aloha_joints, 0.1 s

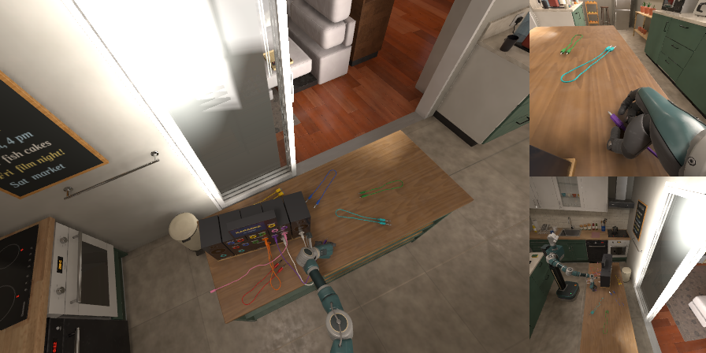R joints 73 20 -95 35 -142 73 -31, 766 -332 854, 55 -14 -83, -24 -97 0, 13, tips 17 27 106, 17 67 108, 6 43 74, -10 40 66, -21 39 60. Torso joints 709. Base. Camera 400 -139 2213, 54 4 -84, -14 -98 -14
[1.277, 0.344, -1.652, 0.605, -2.483, 1.266, -0.545, 0.14, 0.017, 0.027, 0.106, 0.017, 0.067, 0.108, 0.006, 0.043, 0.074, -0.010, 0.040, 0.066, -0.021, 0.039, 0.060, 0.709, 0.000, 0.000, 0.000]

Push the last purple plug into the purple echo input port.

[1.277, 0.343, -1.653, 0.603, -2.483, 1.264, -0.545, 0.14, 0.017, 0.027, 0.106, 0.017, 0.068, 0.108, 0.006, 0.043, 0.074, -0.010, 0.040, 0.065, -0.021, 0.039, 0.060, 0.709, 0.000, 0.000, 0.000]
